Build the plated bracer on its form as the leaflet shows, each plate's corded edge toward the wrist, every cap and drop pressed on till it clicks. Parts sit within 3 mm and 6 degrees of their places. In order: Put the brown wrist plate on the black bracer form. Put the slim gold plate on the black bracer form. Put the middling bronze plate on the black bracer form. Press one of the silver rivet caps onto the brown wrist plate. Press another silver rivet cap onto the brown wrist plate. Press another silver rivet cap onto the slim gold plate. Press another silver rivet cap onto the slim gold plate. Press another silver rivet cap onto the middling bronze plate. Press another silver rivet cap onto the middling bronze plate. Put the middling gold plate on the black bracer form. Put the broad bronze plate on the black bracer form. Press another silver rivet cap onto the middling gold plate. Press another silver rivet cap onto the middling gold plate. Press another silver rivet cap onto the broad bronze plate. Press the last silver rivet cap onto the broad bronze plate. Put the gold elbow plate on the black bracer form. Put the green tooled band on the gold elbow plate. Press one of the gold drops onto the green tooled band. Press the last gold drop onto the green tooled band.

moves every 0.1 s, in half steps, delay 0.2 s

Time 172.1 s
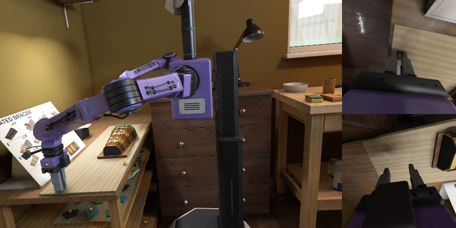C513 R432576614500600500495500400053e500500659 L392601445500600500506500600015e465518414

L533456616
L537460635
L539464642
L542464645
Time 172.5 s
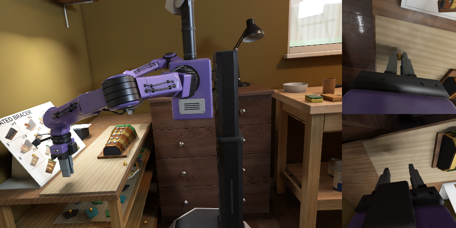C513 R432576614500600500495500400053e500500659 L396594461500600499505501600015e463515416

L542466645
L542466645
L542466645e449490565
L542464645
